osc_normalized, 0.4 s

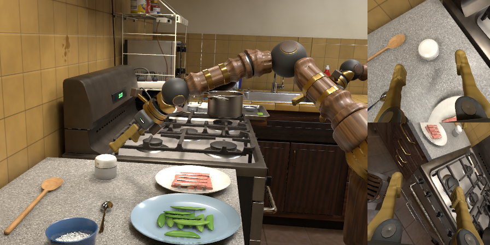R 402 -73 185, 21 76 -61, 95 -1 32, 100. L 606 501 113, 60 35 -72, 51 -86 0, 100. Camera -274 1031 399, 75 -63 -22, -64 -77 4

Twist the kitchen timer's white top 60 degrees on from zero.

[0.000, 0.000, 0.000, 0.000, 0.000, 0.000, -1.00, 0.202, 0.123, -0.243, 0.000, 0.000, 0.000, -1.00]
